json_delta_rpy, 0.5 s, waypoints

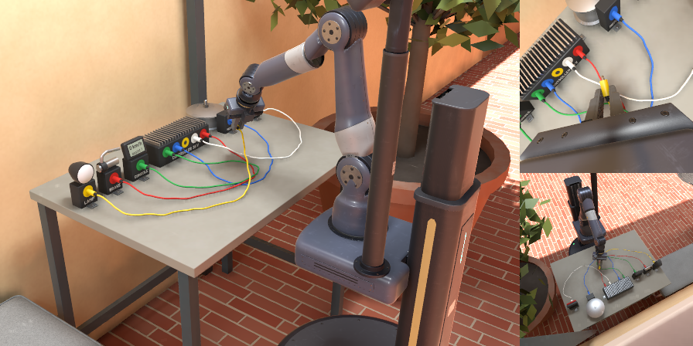R 537 -77 125, 48 -25 -84, -50 -87 -2, 13. Base. Camera -562 1315 886, 52 -72 -46, -81 -59 1

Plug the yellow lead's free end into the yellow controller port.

{"arm": {"position": {"x": 108.0, "y": 64.3, "z": -24.5}, "rotation": {"roll": -2.0, "pitch": -1.3, "yaw": 30.1}, "grip": 0.00}, "base": {"forward": 0.2, "left": 0.0, "turn_left": 0.0}}
